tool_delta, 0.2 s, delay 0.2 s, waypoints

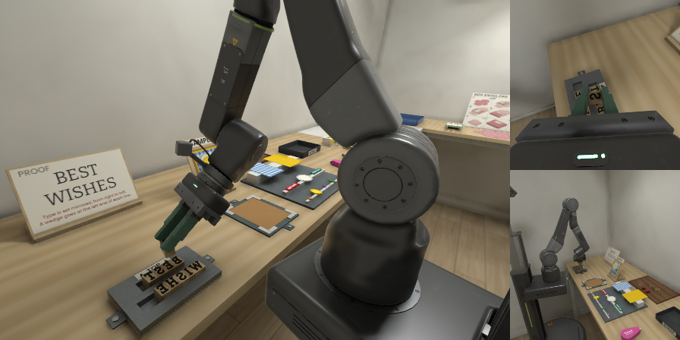R -147 291 385, -59 69 -42, -58 1 82, 24. Base. Camera 380, 2 37 93, 100 -4 0

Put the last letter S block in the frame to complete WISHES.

R511452553522510480494 B500500500
